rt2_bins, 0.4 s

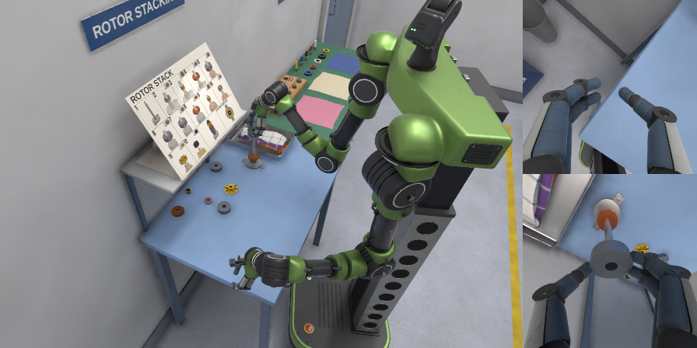R 492 -411 207, 28 17 -95, -45 89 3, 48, tips 0 -32 144, 12 35 147, -12 32 146. L 464 262 107, 47 0 -88, 23 -97 12, 24, tips 0 21 146, 12 -20 147, -12 -20 146. Base. Camera 351 830 1153, 6 -71 -70, -99 -10 2

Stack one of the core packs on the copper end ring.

0 128 128 121 128 128 128 187 128 128 128 128 128 128 128 128 128 128 128 128 128 128 128 206 128 128 128 128 128 128 128 128 128 128 128 128
